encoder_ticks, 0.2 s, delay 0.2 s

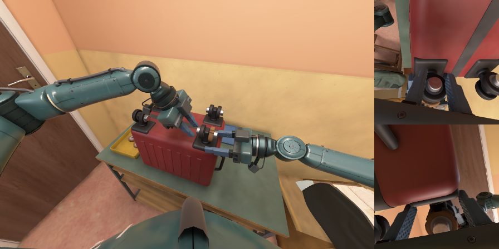R joints 58 68 -77 127 127 -14 -58, 401 -70 273, 31 92 -23, -95 32 0, 68. L joints 90 34 -79 110 98 -68 -38, 421 -4 310, 6 -54 -84, 91 -32 27, 30. Torso joints 374. Base. Head 2 41. Camera 114 3 591, 76 3 -65, 3 -100 0
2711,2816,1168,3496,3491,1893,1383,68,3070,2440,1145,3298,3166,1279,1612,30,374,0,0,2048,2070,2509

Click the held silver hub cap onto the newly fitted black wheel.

2716,2819,1161,3499,3484,1902,1390,58,3069,2445,1146,3297,3168,1277,1606,30,374,0,0,2048,2070,2509
